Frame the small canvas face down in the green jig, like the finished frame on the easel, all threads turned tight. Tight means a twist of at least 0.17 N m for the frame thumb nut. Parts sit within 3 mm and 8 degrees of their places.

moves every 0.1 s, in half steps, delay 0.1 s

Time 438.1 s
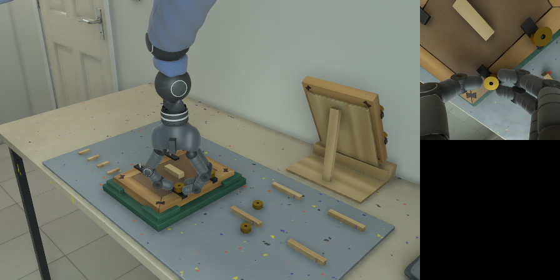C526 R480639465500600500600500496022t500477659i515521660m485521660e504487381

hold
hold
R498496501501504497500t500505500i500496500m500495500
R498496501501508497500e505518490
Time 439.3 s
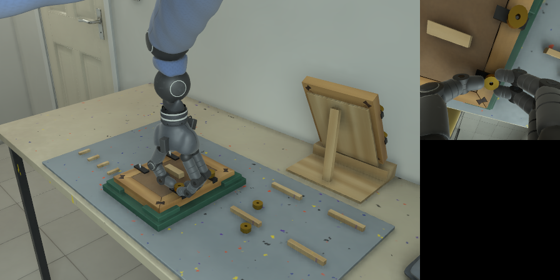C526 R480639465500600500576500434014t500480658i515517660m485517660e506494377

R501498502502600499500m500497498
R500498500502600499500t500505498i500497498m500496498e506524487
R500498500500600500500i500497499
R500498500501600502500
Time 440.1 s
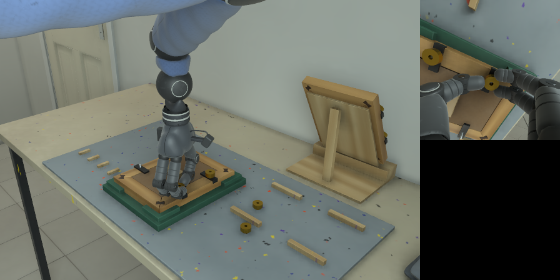C526 R481639465500600500450500413013t500480658i515516659m485517660e508502373

R499498498500600500500
R499498498500600500500e502516492
R496498498502600499500
R496498498502600499500
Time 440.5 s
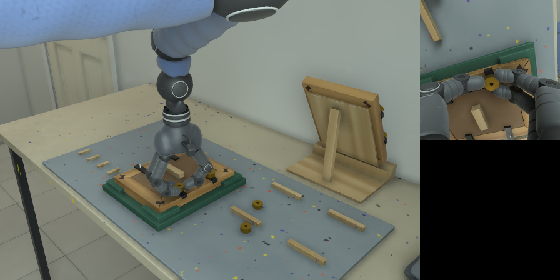C526 R481639465500600500405500469013t500481658i515516659m485517660e508506371

R496498498500600500500e504522488
R496498498500600500500
R497498499500600500500e501518494
R497498499500600500500
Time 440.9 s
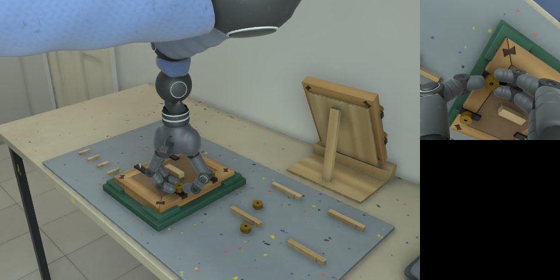C526 R481639465501600500413500549013t500481658i515516659m485517660e509511369

R497496499500602500500
R497496499500602500500e502520492
R496498500502600499500
R496498500502600499500e503514489
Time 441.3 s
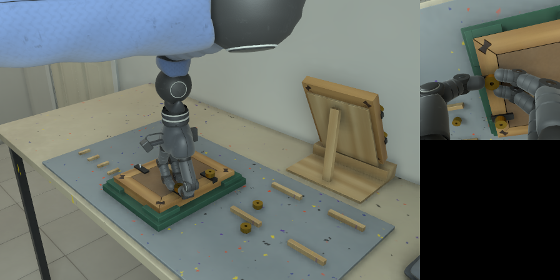C526 R480639464501600500469500595013t500481658i515516659m485517660e509515368

R496496500501600502500
R497498502501600502500
R497498502500600500500e501518494
R497496502500600500500
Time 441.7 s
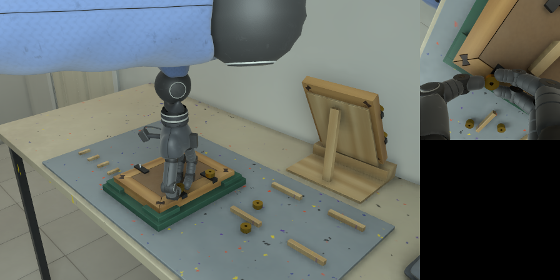C526 R480639465500600500532500595013t500481658i515516659m485517660e509518367

R498496501500574500500
R498498501500536500500
hold
R498496501
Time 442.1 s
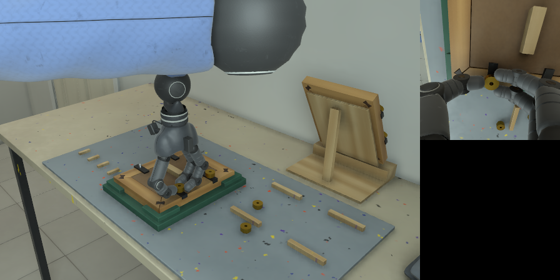C526 R480639465500600500570500572013t500481658i515516659m485517660e510520367

Rt500504499
R498496501500494500500t500502499i500499499m500498499e499490503
R498496501500488500500t500500499i500501500m500501500e499480506
R498498501502478499500t500498500i500502500m500502500e499468503
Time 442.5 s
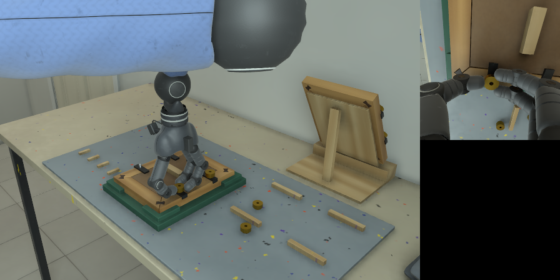C526 R480639465500600500567500574015t500479659i515517659m485517660e509518368

R497498499500464500500t500498500i500503500m500503500
R500494500500442500500t500498500m500503500e500478500
R499498498500420500500
R499494498499408498500i500502500e498484504
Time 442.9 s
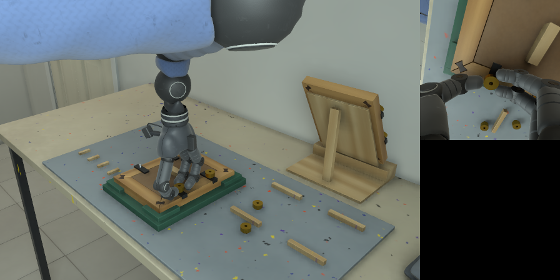C526 R480639465500600500540500592020t500477659i515519660m485520660e509514368

R499496498499402498500
R497496499500400500500e498484504
R499494503500400500500
R498498501499402498500m500501500
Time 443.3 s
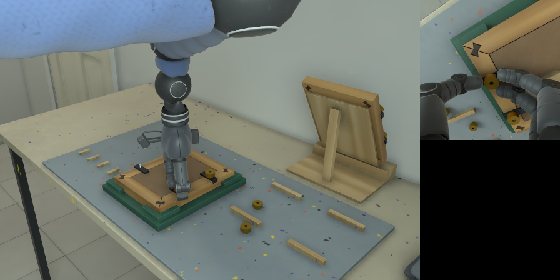C526 R480639465500600500461500592021t500477658i515521660m485521660e509509369

R498500501499404498500
R498496501500406500500i500501500
R498496501500406500500
R498496501499402498500
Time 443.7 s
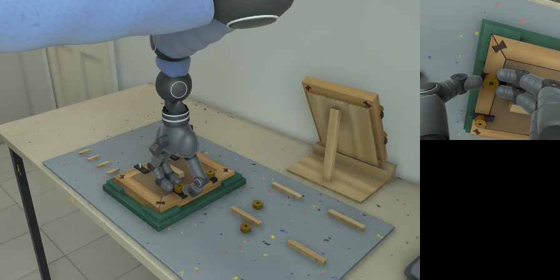C526 R481639465500600501411500546022t500477658i515521660m485522660e509508370

R498496501499400498500e498486508
R498496501499400498500
R497498502500400500500e496482509
R497498502500400500500
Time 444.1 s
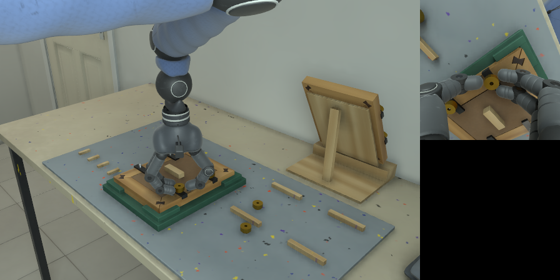C526 R481639465500600500403500474022t500477658i515522660m485522660e508504372

R498496501499400498500
R497496502499400498500e498486508
R497496502499400498500
R496496500500400500500e495478510
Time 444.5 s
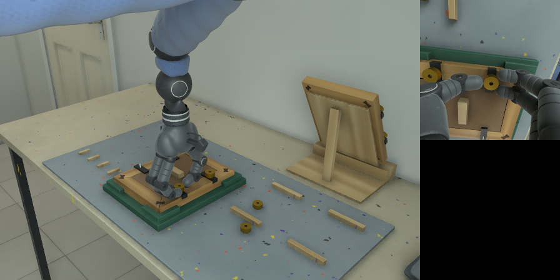C526 R481639465501600500446501416022t500477658i515522660m485522660e507500374

R496498500500400500500
R496498500499400498500
R496496500499400498500e496482512
R496496500500400500500
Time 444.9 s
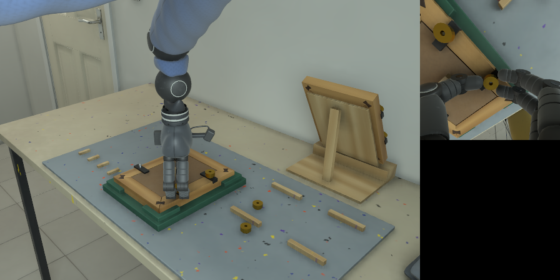C526 R480639465501600500507500400022t500477658i515522660m485522660e506496376

R497496499500400500500e495482510
R497498499500400500500
R497498499499400498500e494480513
R496498500499400498500
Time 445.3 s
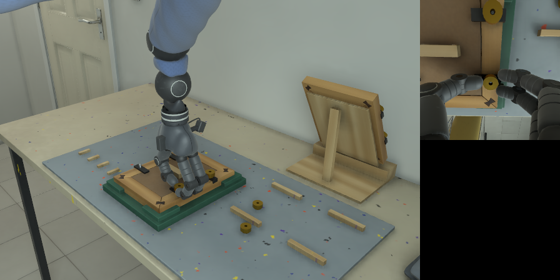C526 R480639465500600500579500438022t500477658i515522660m485522660e505490379

R494496499499400498500e492476514
R496496498500408500500
R497496499500442500500
R497496499500478500500
